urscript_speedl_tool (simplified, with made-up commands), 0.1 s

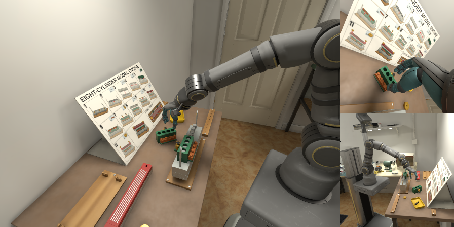R -1 403 549, -1 100 0, -63 -1 78, 39, tips 13 19 106, 19 69 107, 6 71 106. Base. Camera 521, -1 54 84, 100 1 0

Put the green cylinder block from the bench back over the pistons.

speedl(in_tool([0.000, -0.007, -0.007, 0.00, 0.00, 0.00]), a=5)
rq_move(72)
set_thumb([0.000, 0.047, 0.002])
set_index([0.001, -0.057, 0.002])
set_middle([0.000, -0.033, 0.000])
set_base([0.000, 0.000, 0.00])
